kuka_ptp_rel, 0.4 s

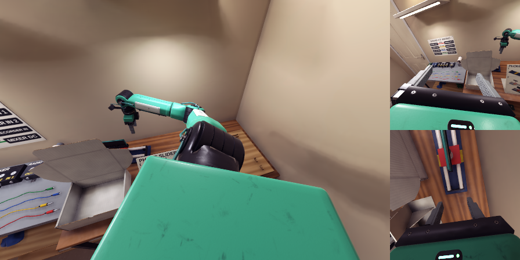R joints 26 58 -15 84 -116 94 -19, 569 -576 279, 9 7 -99, 37 -93 -3, 60. L joints 38 46 -2 143 -111 74 -4, 482 193 650, 72 -64 -27, -69 -61 -40, 110. Torso joints 907. Base. Head -78 45. Camera 70 -81 851, 15 -69 -71, -98 -21 0

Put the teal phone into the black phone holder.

R: PTP_REL {A1 -1.93, A2 1.15, A3 1.19, A4 1.02, A5 1.20, A6 -0.85, A7 -0.04}
R: GRIP(59.7)
L: PTP_REL {A1 -0.01, A2 0.03, A3 0.07, A4 0.12, A5 0.02, A6 0.03, A7 0.09}
